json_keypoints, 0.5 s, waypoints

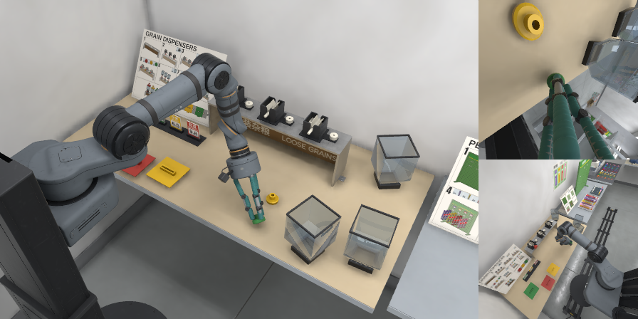R 458 -318 51, -29 -51 -81, 56 -78 29, 24. Base. Camera -335 -767 1164, 61 40 -69, 54 -84 -1
{"arm": {"points": [492.4, -257.2, 148.5, 445.2, -301.0, 44.9, 470.0, -335.4, 57.6]}, "base": [0.0, 0.0, 0.000]}

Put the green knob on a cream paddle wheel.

{"arm": {"points": [508.4, -216.0, 87.7, 449.4, -307.6, 36.4, 462.7, -319.2, 45.8]}, "base": [0.0, -0.6, 0.000]}
